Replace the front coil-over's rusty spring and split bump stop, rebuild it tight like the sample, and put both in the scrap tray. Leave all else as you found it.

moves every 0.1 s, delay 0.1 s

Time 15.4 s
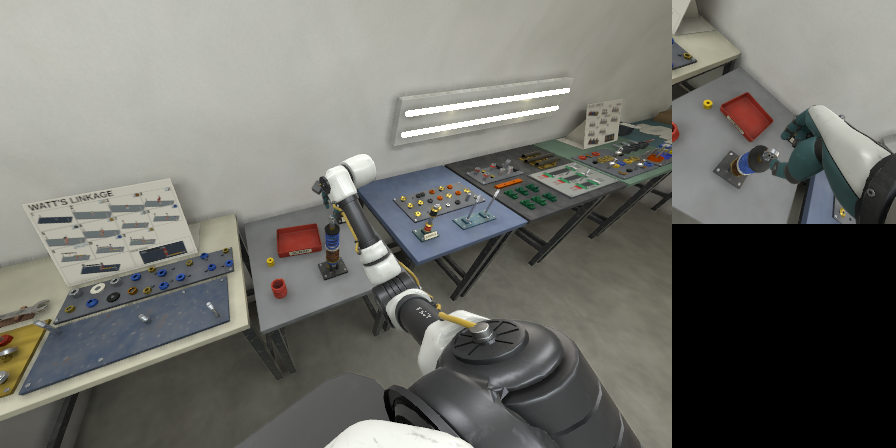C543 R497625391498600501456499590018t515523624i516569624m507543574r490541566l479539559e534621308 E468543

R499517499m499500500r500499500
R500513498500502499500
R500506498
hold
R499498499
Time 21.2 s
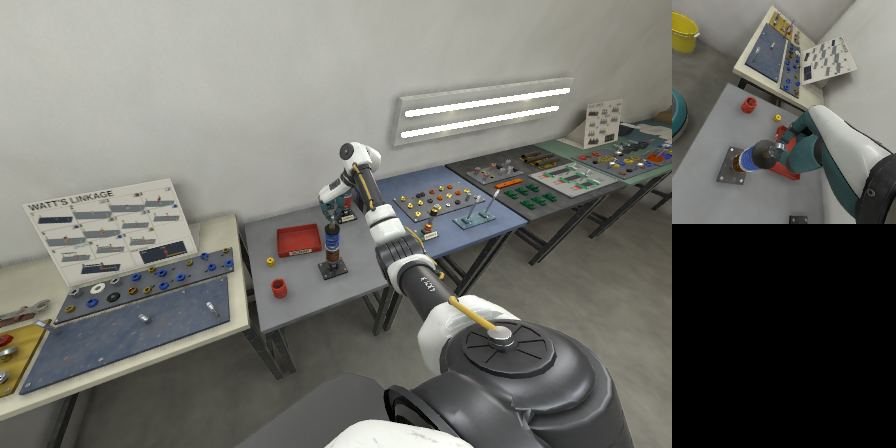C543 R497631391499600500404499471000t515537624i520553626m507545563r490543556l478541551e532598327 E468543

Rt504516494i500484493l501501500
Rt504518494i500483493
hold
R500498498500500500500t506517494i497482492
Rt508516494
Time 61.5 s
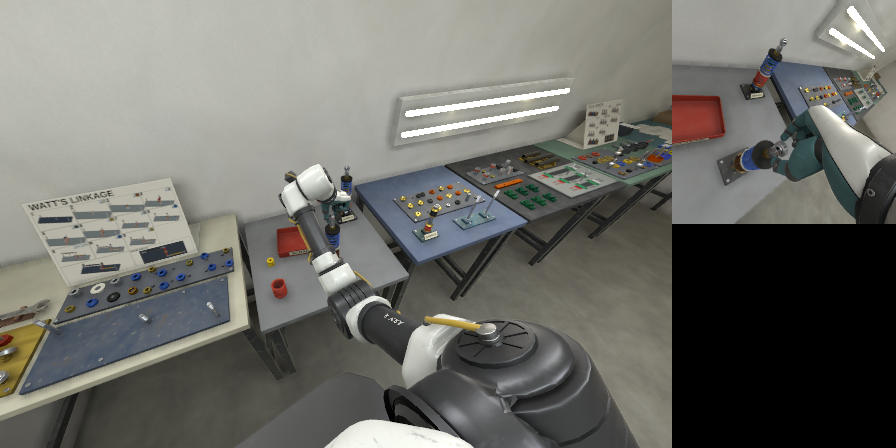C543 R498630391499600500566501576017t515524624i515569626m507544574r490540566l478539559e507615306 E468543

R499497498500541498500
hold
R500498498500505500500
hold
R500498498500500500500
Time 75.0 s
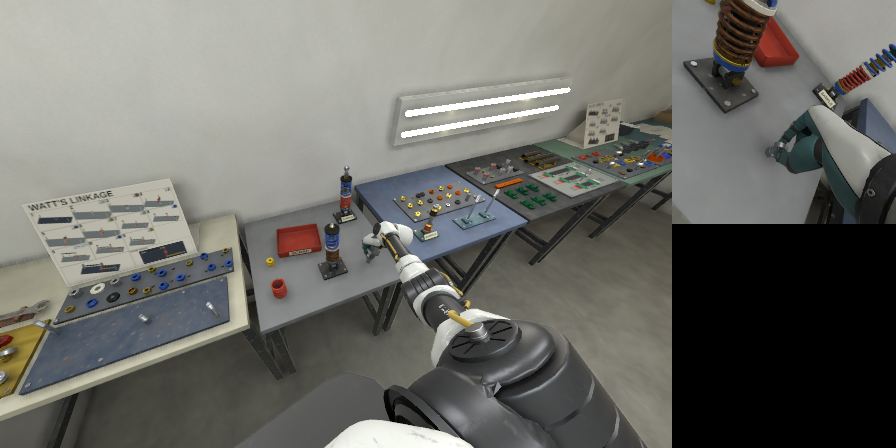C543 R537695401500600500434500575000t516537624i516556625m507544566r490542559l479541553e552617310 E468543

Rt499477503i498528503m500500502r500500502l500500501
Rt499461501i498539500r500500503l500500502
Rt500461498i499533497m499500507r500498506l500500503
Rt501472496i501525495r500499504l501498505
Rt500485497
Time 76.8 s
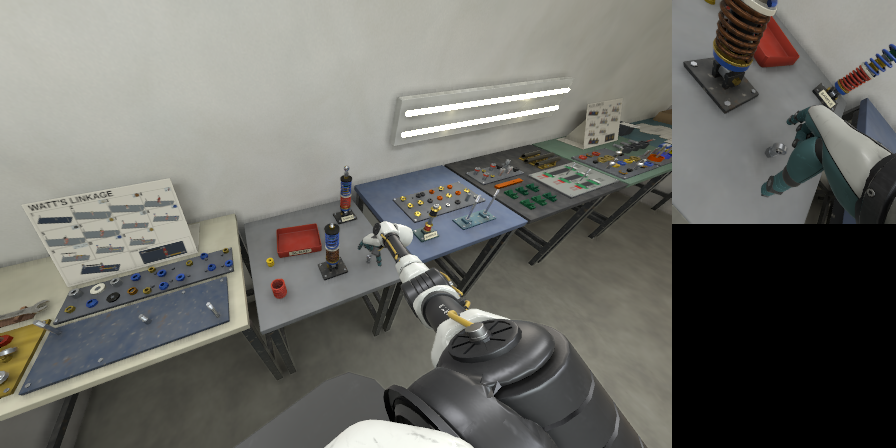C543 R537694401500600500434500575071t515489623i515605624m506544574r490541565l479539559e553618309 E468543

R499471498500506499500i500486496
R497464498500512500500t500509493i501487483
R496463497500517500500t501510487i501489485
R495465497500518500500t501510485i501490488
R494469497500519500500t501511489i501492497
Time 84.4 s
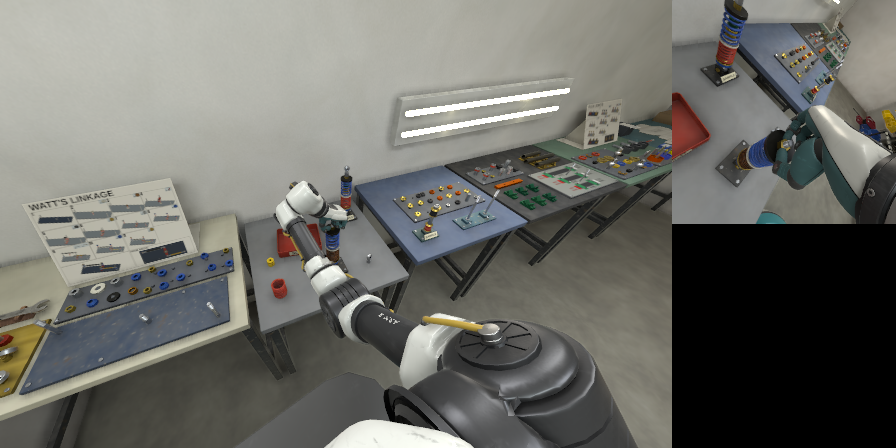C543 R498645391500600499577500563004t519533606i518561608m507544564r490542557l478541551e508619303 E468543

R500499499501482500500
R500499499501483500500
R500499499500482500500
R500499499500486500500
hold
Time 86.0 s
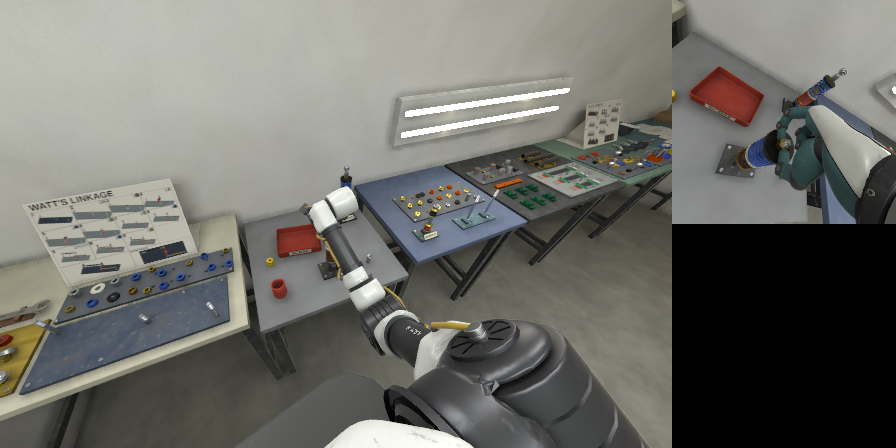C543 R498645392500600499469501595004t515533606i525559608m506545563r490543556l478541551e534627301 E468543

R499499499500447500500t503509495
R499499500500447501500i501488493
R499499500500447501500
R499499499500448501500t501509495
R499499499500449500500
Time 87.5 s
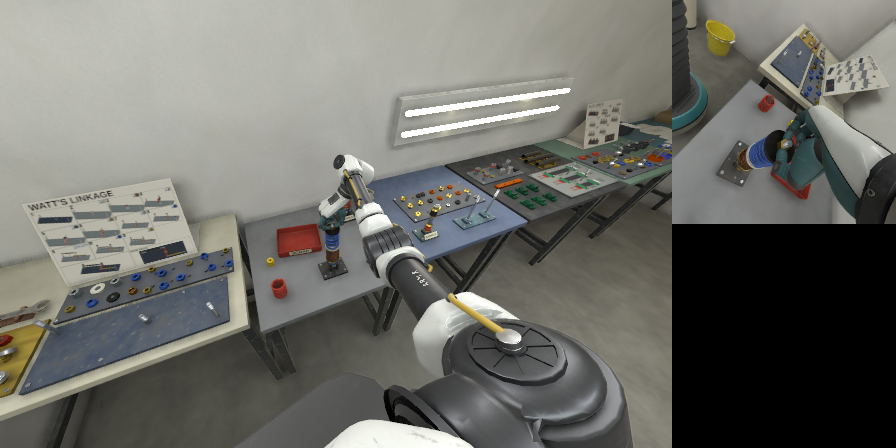C543 R497645392500600500408500462005t519533606i518560608m506545563r490543556l478541551e529599326 E468543

R500498498500503500500t500499500i500501500
R500498498500504500500t500497500i500503500
R500498499500504500500t500495501i499505500
R501499499500514500500t500491502i499508500m500499504r500499502l500499501
R501499499500528500500t499495500m500500506r500498506l501498505
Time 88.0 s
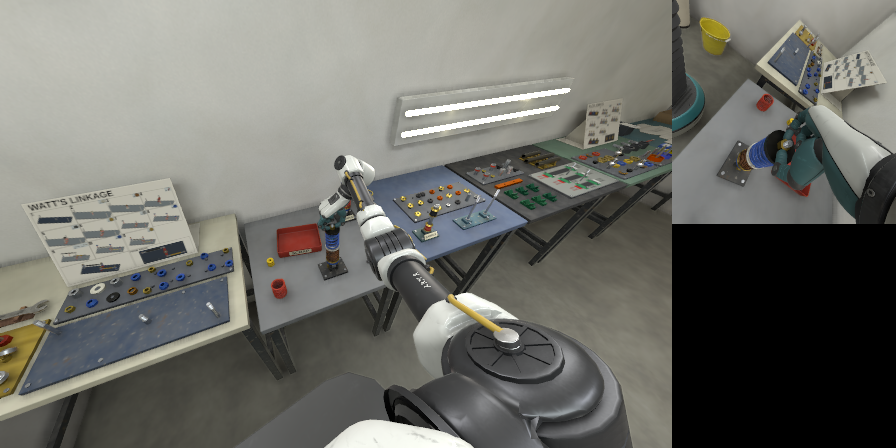C543 R497645392500600500406500467010t518529607i518564608m506545563r490543556l478541551e532602324 E468543

R501498497500539500500i500504499m500500506r500499505l500499504
R501498497500547500500m500500506r500499503l501498504
R500498498500553500500m500499505r500500502l500499504
R500498498501555500500m500499504l501499504
R499498498501556500500i500499500r500500502l500501503
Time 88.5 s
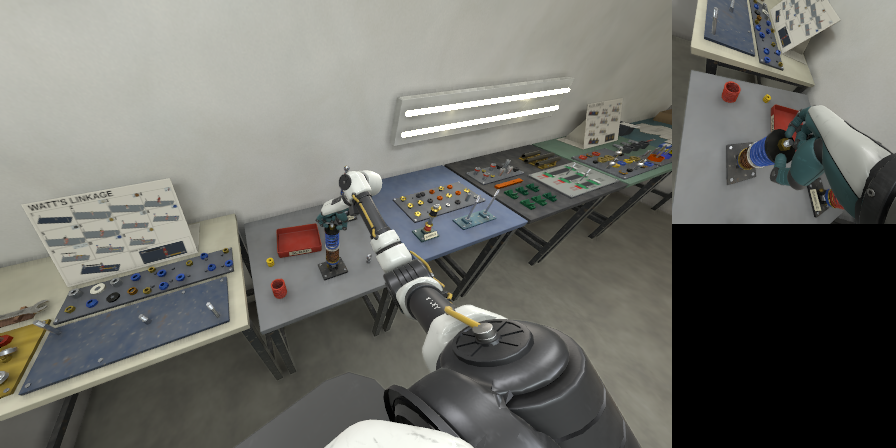C543 R498645392501600500409501541016t517525606i517569607m506543572r490541562l478539557e543619310 E468543

R499499498500556500500m500500501r500500502l501500502
R500499498500556500500l500500501
R500498498500556500500r500500502
R500499498500556499500m500500501
R499499498500556499500
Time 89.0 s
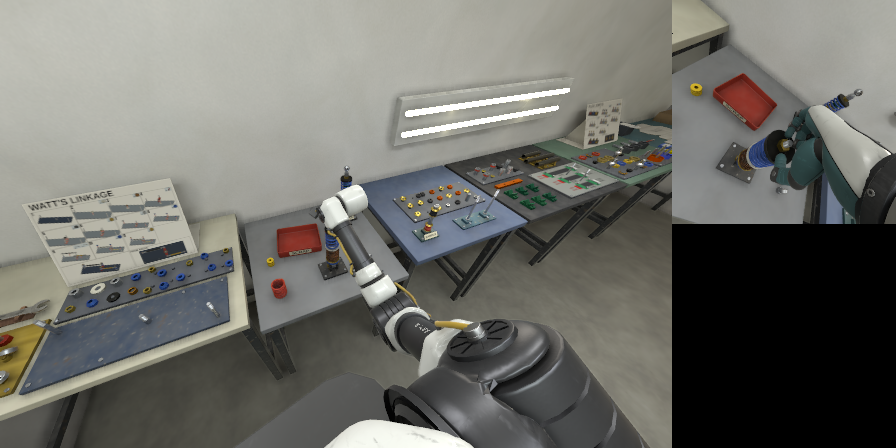C543 R498645391499600500481500598016t517525606i517568607m506543574r490541565l478539560e528628298 E468543

R498499497500555499500r500499501
R498498497499555499500
R498498498499556499500
R499498498499556498500
R499498498500553498500
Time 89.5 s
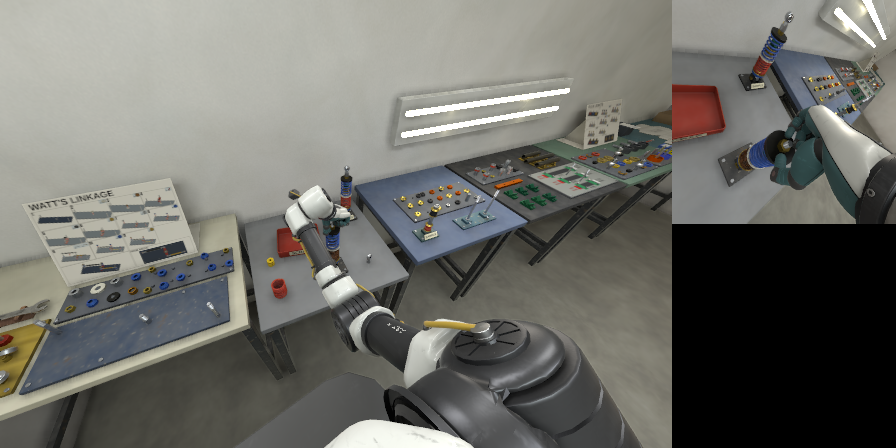C543 R498645391499600500570501572016t517525606i517568607m506543575r490540566l478539560e508619303 E468543

R499497498500535499500
hold
R500498497500503500500
hold
R499498498
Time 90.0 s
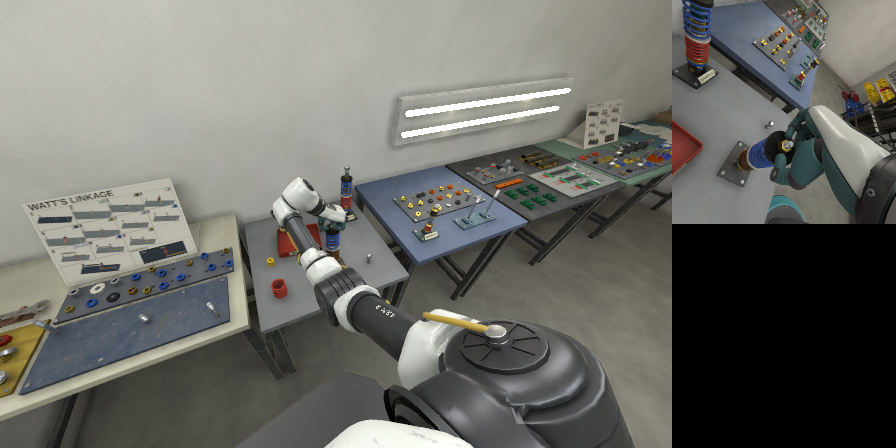C543 R498645390500600500593500538016t517525606i517568607m506543575r490540566l478539560e504613307 E468543

R499498499500499500500t500505500i500496500
R499498499500497500500
R499498499500496500500i500496500
R500498499500496500500i500495500
R500498499500497500500t500502500
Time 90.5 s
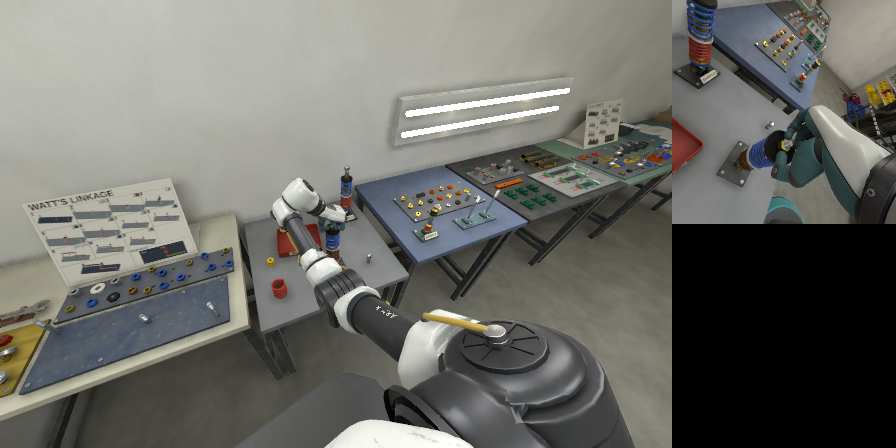C543 R498645390500600500591500541009t518530606i518564607m506543575r490540566l478539560e504613306 E468543

R500499498500497500500t500497500i501495500
R499499499500486500500i500498500
R500499499500466500500t500501499i500498499m500500499
R500499499500451500500t501506498i501495497m500500497r500500497l501501498
R501498499500445500500t501510496i502492495m500500497
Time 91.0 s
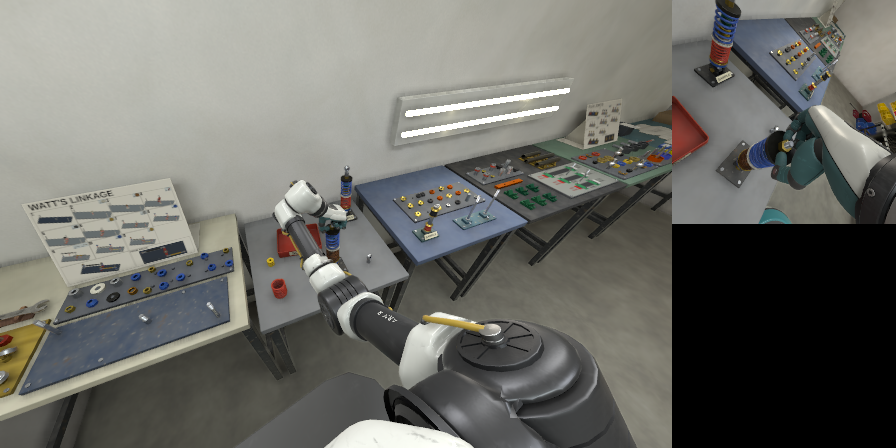C543 R498645391500600500574500568008t517529606i518561608m507543574r490540566l478539559e510621301 E468543

R500498500500445500500t501509496i502491495m500500497l501501497
R500498500500445500500m500500497r500500497
R499498500501444500500t501510496i501490496m500500497l500500498
R499498500501444500500m500500497r500500497l500500498
R499499500500445500500m500500497r500500497l500500498
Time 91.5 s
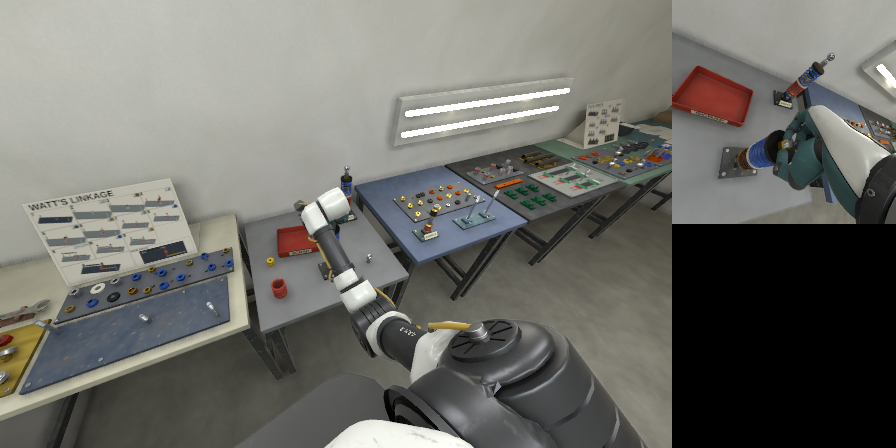C543 R498645391501600500487500599005t517532606i518560607m507543569r491540561l479540556e530628299 E468543

R499499500499445500500m500500497l500501498
R499499500499444500500m500500497r500501497l500501498
R499499500499445501500
R499499499499444501500m500501498l500501498
R499499499500445501500m500501498r499501499
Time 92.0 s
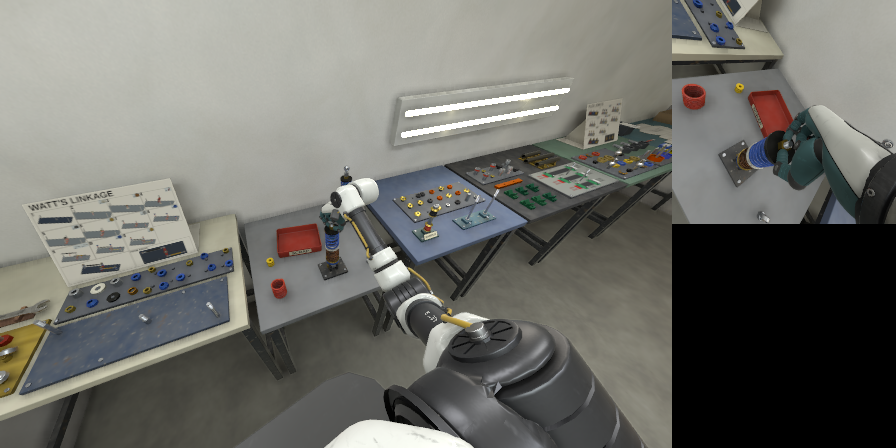C543 R497645392501600500412501547004t517532606i518560608m507543565r491541557l479541553e542617312 E468543

R499499499500449500500
R499499499500455500500
R499499499499460500500m500501499r500501499l500500499
R499499499499470500500
R499499499500484500500
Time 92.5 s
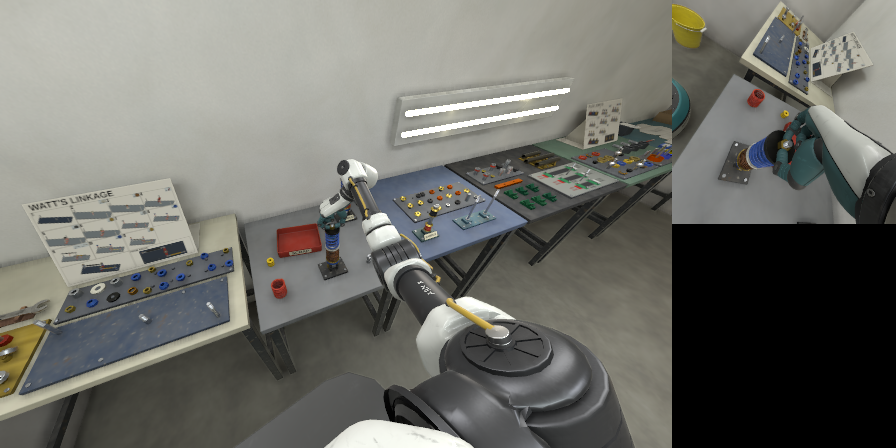C543 R497645392500600500405500470005t518532606i518560608m507545563r490542556l478542551e530600326 E468543

hold
R500499498
hold
hold
R500499498499502499500t501507497i502492496r500501500
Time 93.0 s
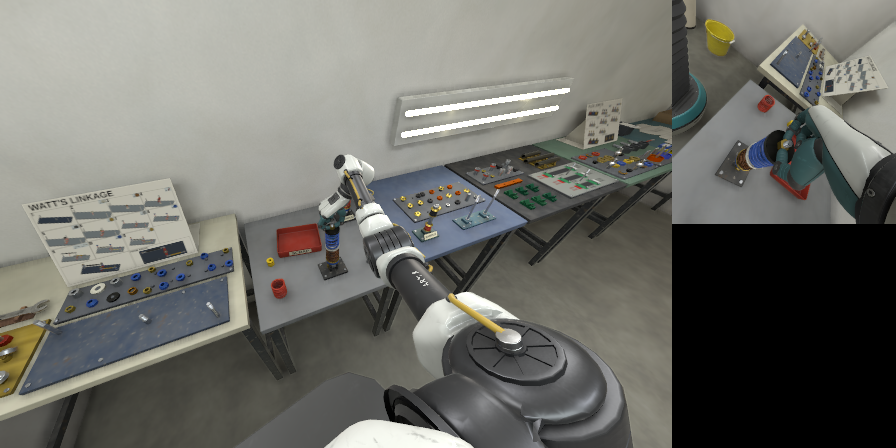C543 R497645392499600501408500461005t518533606i518560608m507545562r490542556l478542551e529599326 E468543

R500499498499503499500t500502499i500497499r500501500
R500498498500504499500t500499500i500501500r500499500
R500498499500506500500t500496501i499503500r500499500
R500499499500519500500t500494501i499505500
R501499498500532500500t499492500i499508500m500499505r500499504l500499504
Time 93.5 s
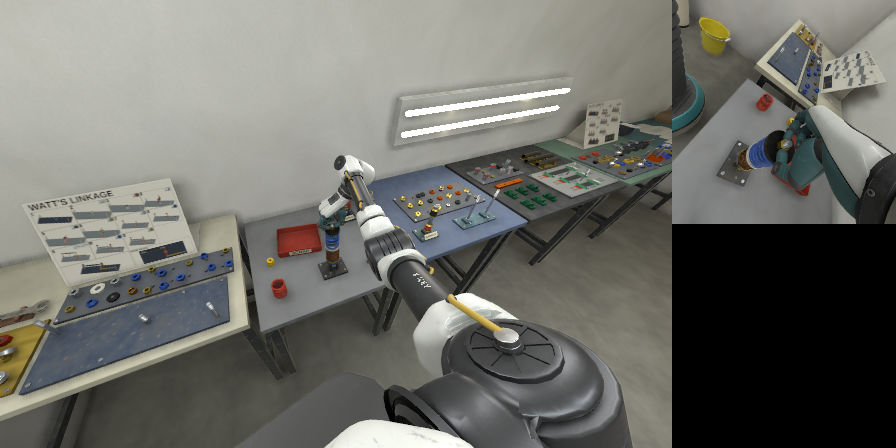C543 R497645392500600500405500469009t518530607i518562608m507545562r490542556l478542551e532603324 E468543

R501499497500542500500t499496500i499506500m500498507l500499503
R501498497500548500500m500499508r500499507l501498506
R501498498500553500500t500501500m500500506r500499505l500500503
R500498498500555500500m500500505r500499504l500500503
R499498498500556500500l500500502
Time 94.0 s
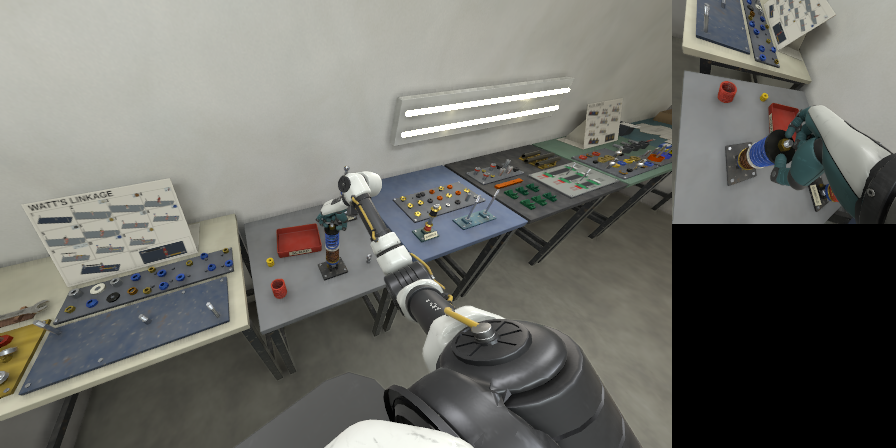C543 R498645392501600500411501546016t517525607i517569608m507544571r490540563l478540556e543620309 E468543

R499498498500556500500r500500502l501499503
R500499498501556500500
R500499498501556499500
R499499497500556499500
R499498497499556499500
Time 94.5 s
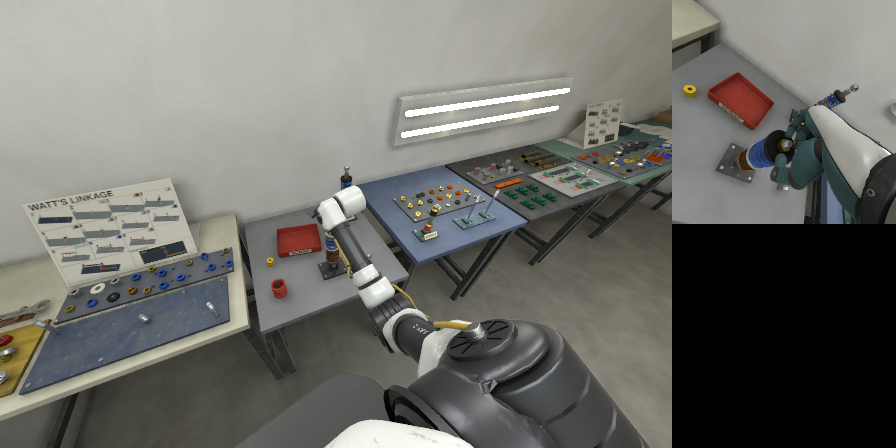C543 R498645391499600500487500599016t517525607i517569608m507543574r490540566l479539559e526628298 E468543

R499499498499556499500
R498499498499556499500
R498498498499556499500
R498498497499556499500
R498498497500548499500i500499500
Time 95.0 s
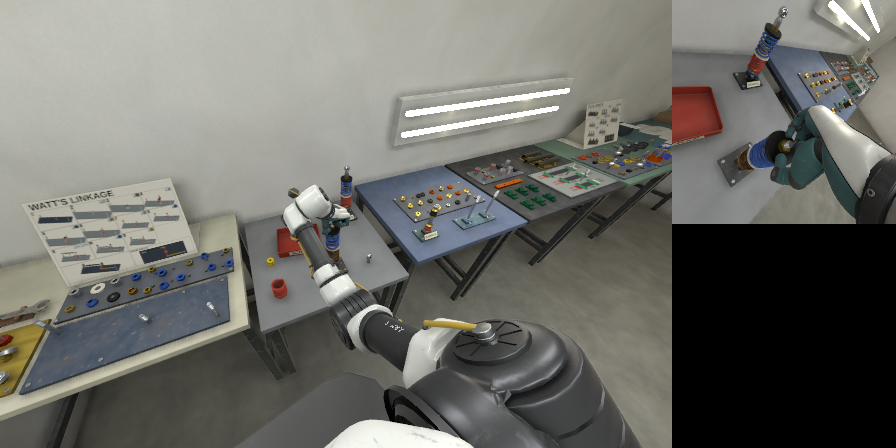C543 R498645391499600500574501567016t517525607i517569608m507543574r490540566l479539559e507618304 E468543

R499497498500528499500
R500497498500510499500
R500498498m499500500
hold
hold
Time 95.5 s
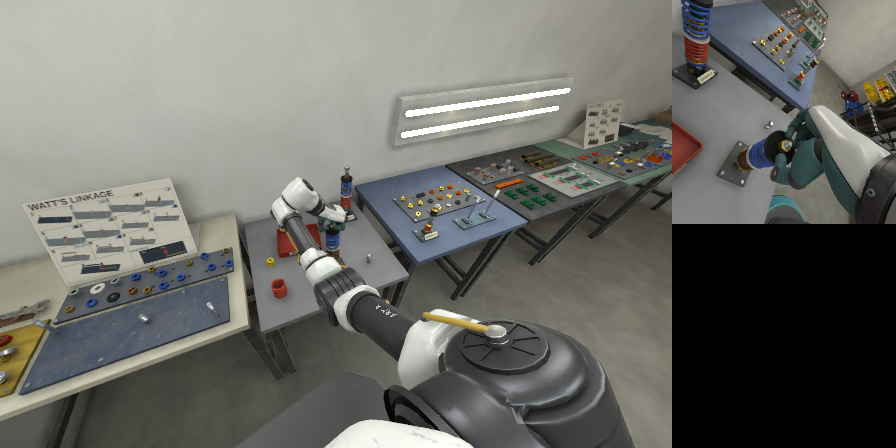C543 R498645390500600500593500538015t517526607i517568608m506543574r490540566l479539559e504613307 E468543

hold
hold
R499499499
hold
Rm501500500
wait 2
R500498499500499500500t500505500i500495500
R500498499500497500500
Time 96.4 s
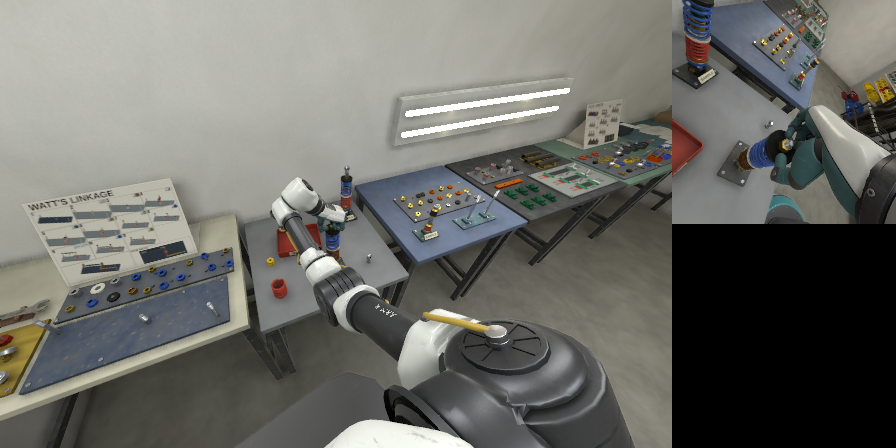C543 R498645391500600500592500539014t517526607i517567608m507543574r490540566l479539559e504612307 E468543

R500498499500496500500i501495500
R500498499500496500500i501495500
R500499499500496500500t500501500i501495500
R500499499500493500500t500502500i500499500
R500499499500477500500t500503500
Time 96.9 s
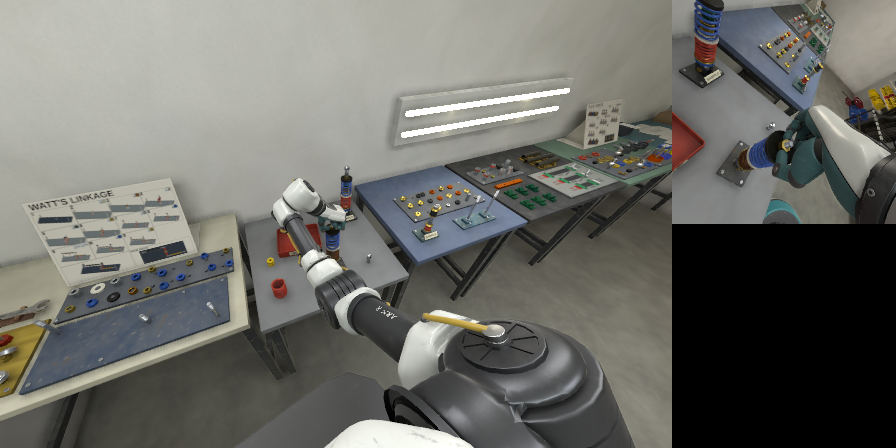C543 R498645391500600500589500546006t517531607i518561608m507543574r490540566l479539559e505614306 E468543

R500499499500458500500t500501499i500497499
R501499500500447500500t501504497i501492496m500500498r500501498l500500498
R501499500500445500500t501508495i502488494m500500497r500500497
R500498500500445500500t501509495m500500497l501500497
R499498500501444500500t501510495i502489495m500500497r500500497
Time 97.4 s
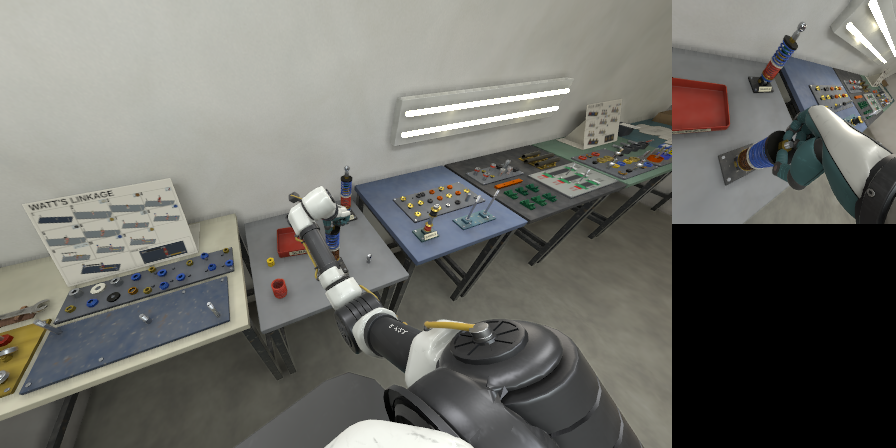C543 R498645391500600499526501597004t518532606i518559607m507543571r490540563l479539557e519626298 E468543

R499498500501444500500m500500497r500500497l501501498
R500498499500444501500m500500497l500500498
R499498500499445500500m500500497r500500497l500500498
R499498500499444500500
R499498500500444501500m500500497r499500497l500501498
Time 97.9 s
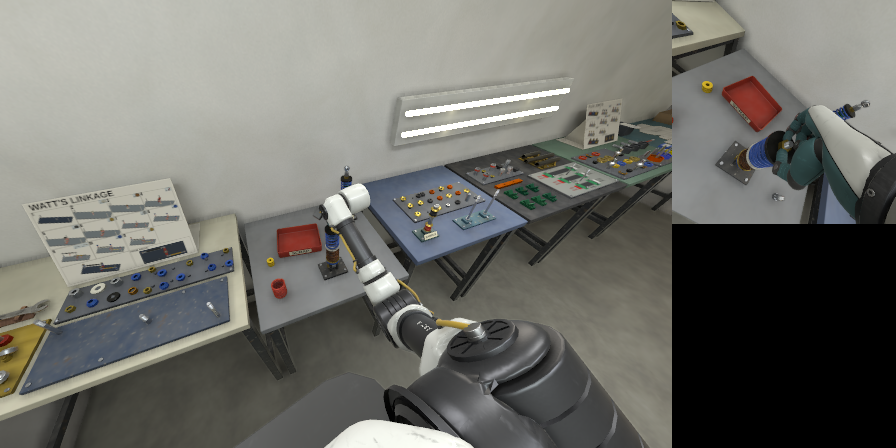C543 R498645392501600500436501577004t518532606i518560608m507543567r491540559l479539554e539624304 E468543

R499498500499444501500
R499498500499445500500
R499498500499446500500m500501498r500501499l500501498
R499498499500451501500
R499498499500458501500
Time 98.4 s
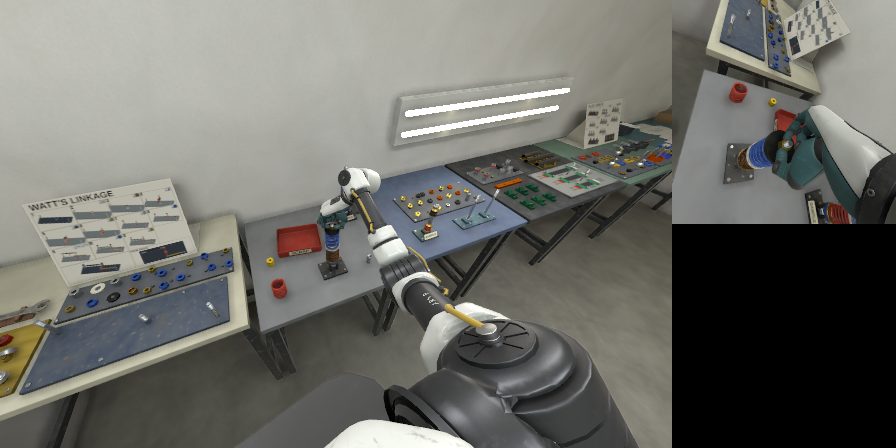C543 R497645392500600501400500495004t519533606i518559607m507544563r490541557l478541552e537609320 E468543

R499497499499464500500t499509496m500501499r500501499l500501499
R499497499499477499500
hold
Rr500502499
hold
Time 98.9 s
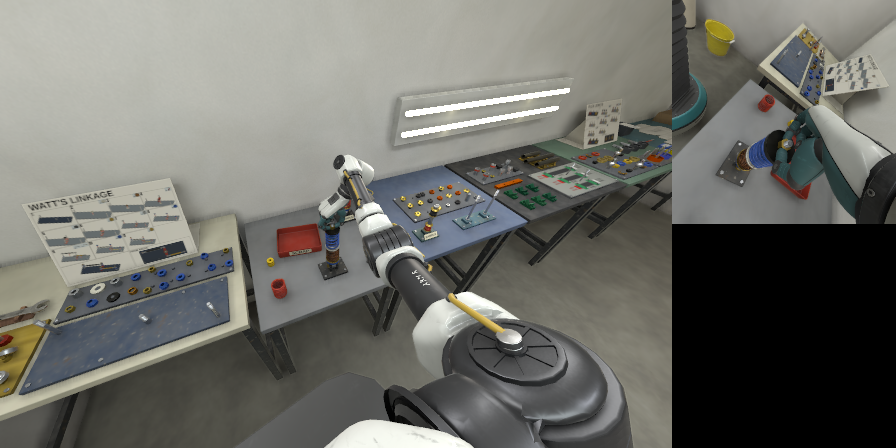C543 R497645392500600501408500462004t519533606i518559608m507545562r490542556l478542551e529598326 E468543

hold
R500498499500500500500
hold
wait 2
R500498499499502499500t499505498i501493497
R500497499499503499500t500501500i500499500
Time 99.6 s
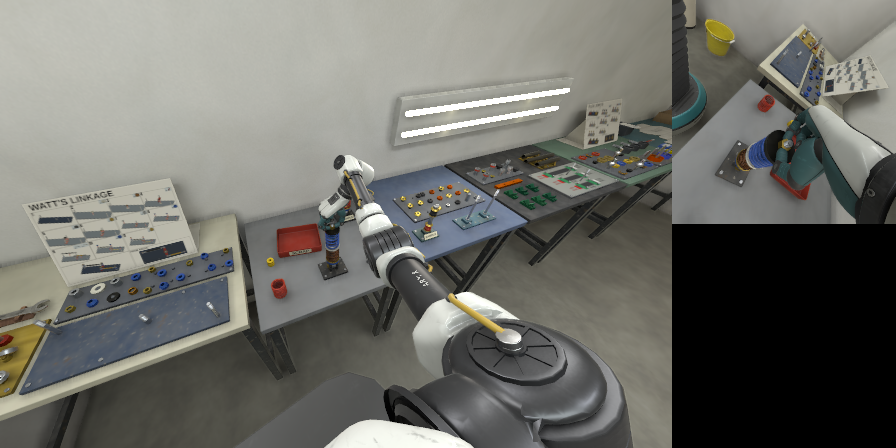C543 R497645392499600501408500462004t519533606i518559608m507545562r490543556l478542551e529599326 E468543

R500497499499504499500t500498500i500502500
R500498499499507499500t500496501i500503500
R500498500500519499500t499492499i499508499m500499502r500499501l500499501
R501498499500531499500t498492500i499509499m500499506r500499502
R501498497500540500500t498496500i499506500r500498506l501498505
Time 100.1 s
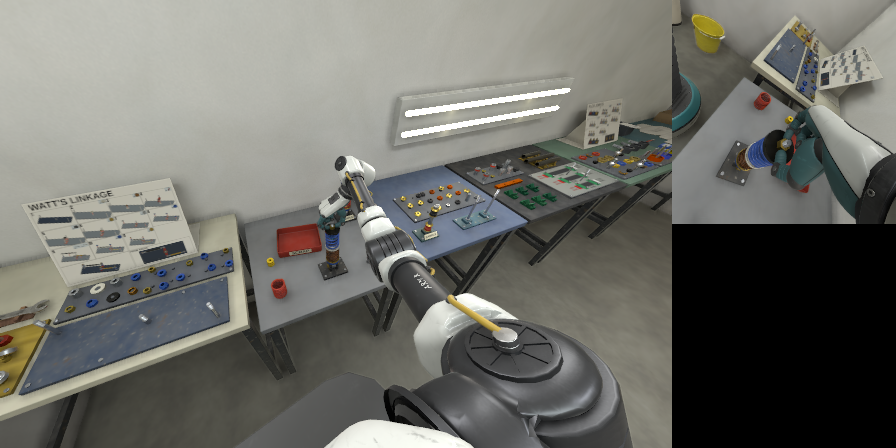C543 R497645392500600501402501479013t519527606i518565608m507545563r490543556l478542551e535606321 E468543

R501498496500547500500t499500500i500501500m500500506r500499504l501499503
R501498497500552500500m499500506r500498507l501498506
R500498498500556500500r500499505
R499498498500556501500m500500504r500499505l500499504
R499499498500556501500
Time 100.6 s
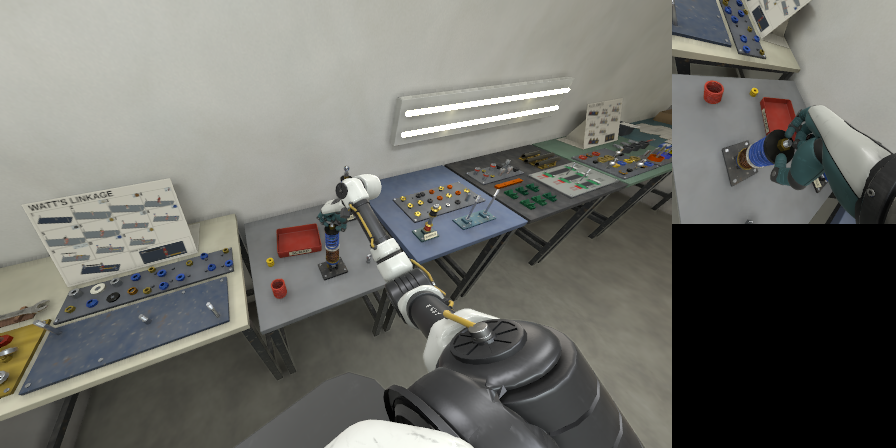C543 R498645392501600500420501560016t517525606i517568608m506544573r490540564l479539558e541622306 E468543

R500499498500556500500
R500498498500556499500
R499499497500557499500
R499499497500557499500
R499499497500556499500
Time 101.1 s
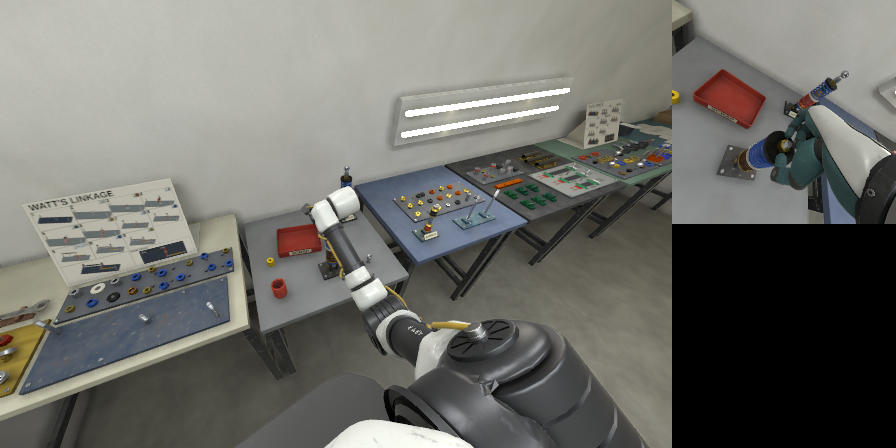C543 R498645391499600500504500600016t517526606i517568608m507544574r490540566l478539559e522627298 E468543

R499498498499556498500
R498498498499556499500
R497498498499557499500
R498498497499550499500
R499497498500530499500
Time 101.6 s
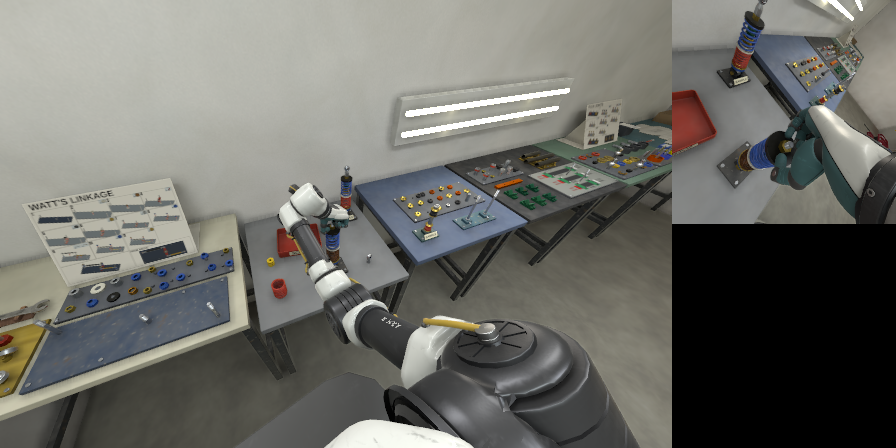C543 R498645391499600500584501554016t517526606i517568607m507544574r490540566l478539559e505615306 E468543

R499497498500511499500m500499500
hold
Rm499499499
Rt500502500i500498500
Rt500505500i500495500
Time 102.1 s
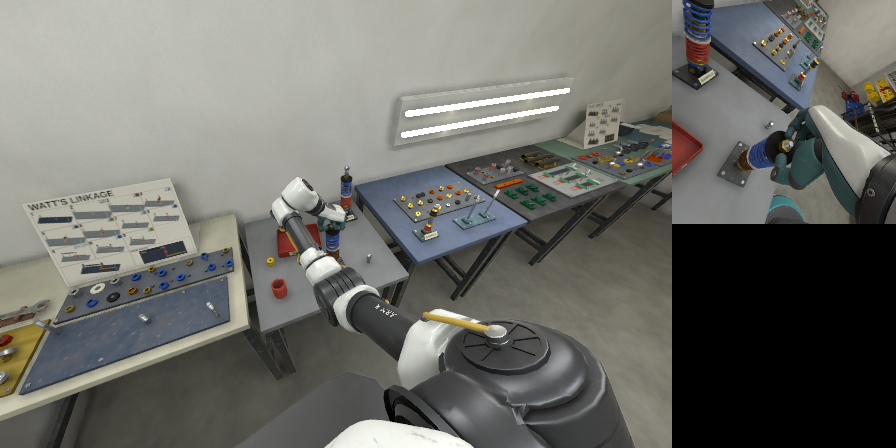C543 R498645391500600500592500538015t517526606i517568607m506543574r490540566l478539559e504612307 E468543

R500499499500498500500
R500499499500496500500i500495500m501500500
R500498498500496500500i500495500
R499498498500496500500t500501500i500495500
R499498499500496500500t500497500i500497500
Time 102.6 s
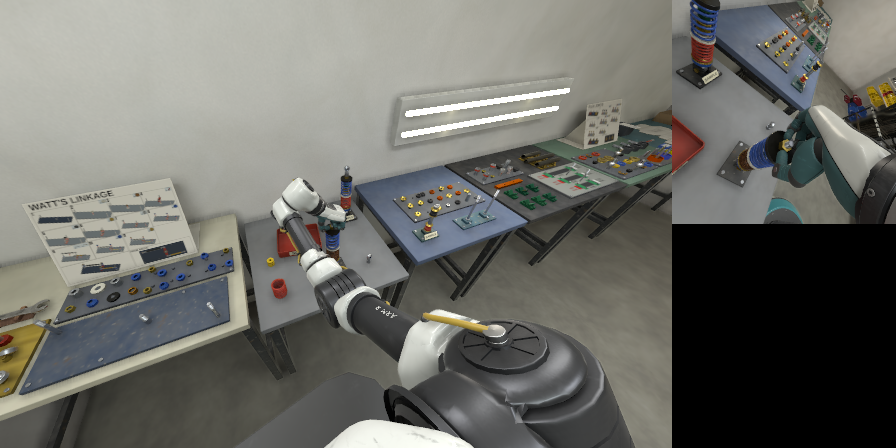C543 R498645391500600500591500542007t517531606i518562608m507543574r490540566l478539559e504614306 E468543

R499499499500482500500t500500499i500497498r500500499
R500499499500463500500t500504498i501494497m500500497r500500497l501501498
R500499499500449500500t501509496i502491494
R500499500500445500500t501509497i502490495m500500497r500500497l501501497
R500498500500444500500t502510496i502489495m500500497r500500497
